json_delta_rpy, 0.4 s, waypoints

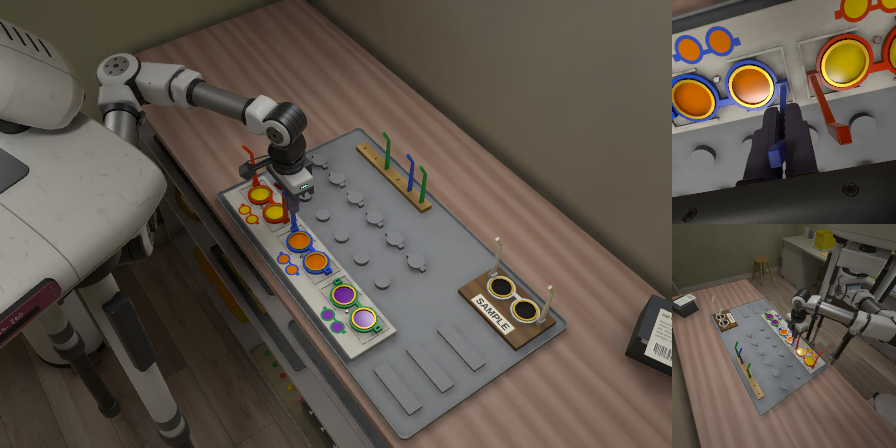R 573 -104 105, 0 0 -100, 34 94 0, 5. Base. Camera -111 -735 1134, 52 39 -76, 59 -81 -1

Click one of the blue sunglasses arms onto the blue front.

{"arm": {"position": {"x": 0.0, "y": 0.0, "z": -11.6}, "grip": 0.00}}
